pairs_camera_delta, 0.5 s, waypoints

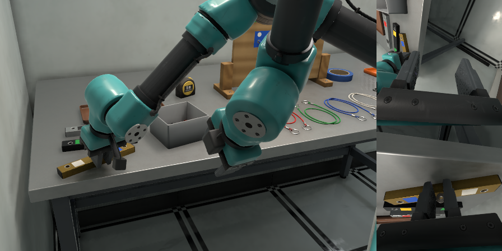R -212 79 866, -25 71 66, -77 27 -58, 16. L 59 52 671, -24 42 88, 32 89 -34, 60. Camera 1284, 1 -90 -44

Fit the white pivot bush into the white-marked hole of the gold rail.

R: position x=-1 y=-9 z=-5 rotation rx=-0.9 ry=+1.1 rz=+0.6 grip=-4 | L: position x=+0 y=+0 z=+0
